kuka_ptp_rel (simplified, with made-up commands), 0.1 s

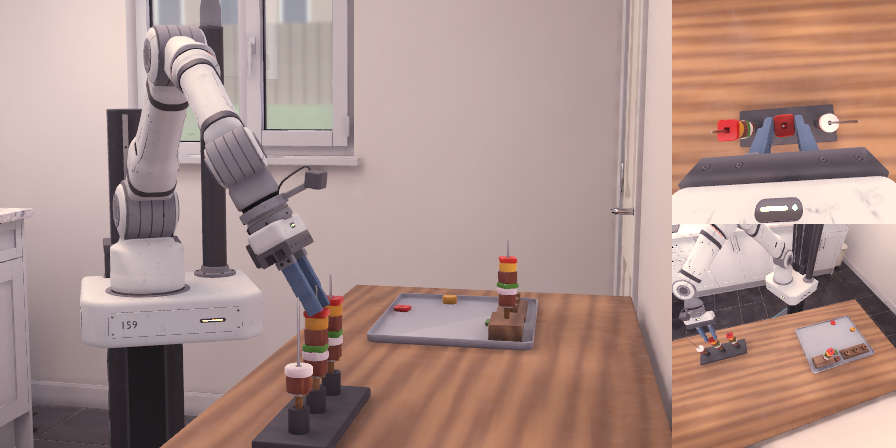R joints -8 40 80 34 47 105, 729 186 167, 23 44 -87, 88 -47 0, 30. Torso joints 510. Base. Camera 1973 -102 432, -96 25 -12, 25 97 0

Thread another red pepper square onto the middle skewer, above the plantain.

PTP_REL {A1 0.09, A2 0.19, A3 -0.33, A4 0.08, A5 0.45, A6 0.13}
GRIP(46.0)
